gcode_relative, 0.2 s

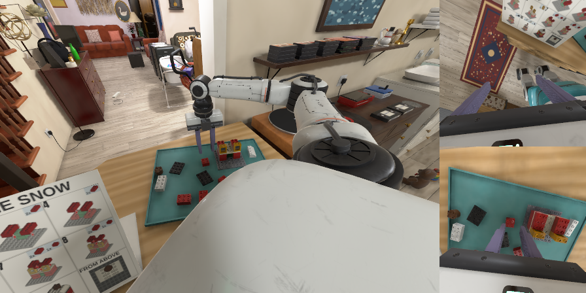R 413 -486 91, 0 0 -100, -70 -71 1, 40. L 269 259 382, 0 0 -100, 0 -100 0, 128. Base. Head -60 40. Camera 112 -74 533, 38 -66 -65, -87 -50 0

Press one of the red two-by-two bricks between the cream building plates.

T1 G91 G1 X4.8 Y6.6 Z-21.7 A0.0 B0.0 C0.3 S40.3
